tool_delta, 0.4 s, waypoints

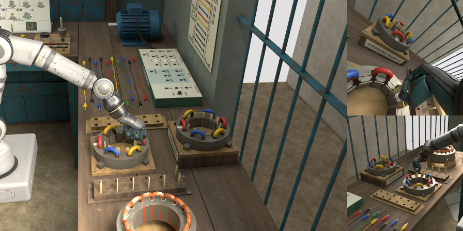R -72 751 1021, 1 100 1, 96 -1 -27, 0, tips 14 35 89, 16 43 90, 6 38 53. Base. Camera 1637, 4 53 85, 100 -7 0

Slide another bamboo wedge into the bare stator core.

R500500530501499501500t504520486i504481486m500500500 B500500500
